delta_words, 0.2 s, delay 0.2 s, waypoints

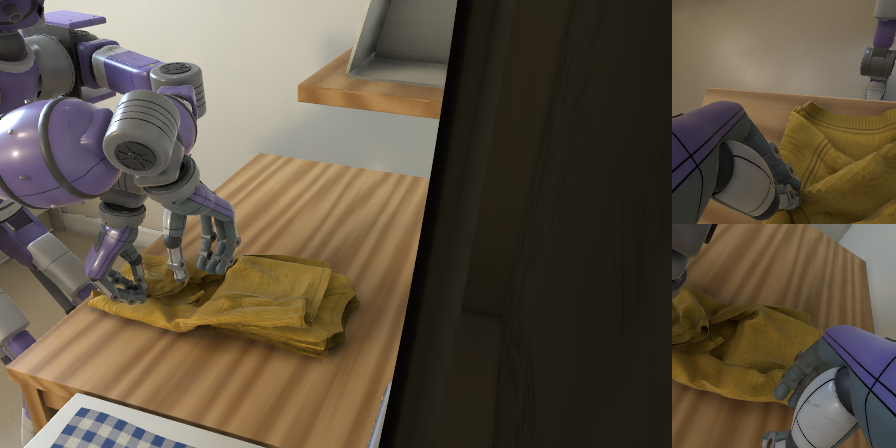R -179 419 620, -10 98 -17, 49 20 85, 30, tips 15 24 124, 21 69 126, 4 69 125, -12 70 122. L -310 546 740, 38 90 19, 82 -43 39, 0, tips 15 -40 125, 21 -51 126, 4 -46 125, -12 -47 122. Base. Camera 592, 2 49 87, 100 -3 0

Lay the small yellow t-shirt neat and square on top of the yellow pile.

R right 0 tipaway 0 open 1m500500500r500500500 L down 5 near 2 tipaway 0 open 1t505462479i497525488m501510494r500500500 B500500500
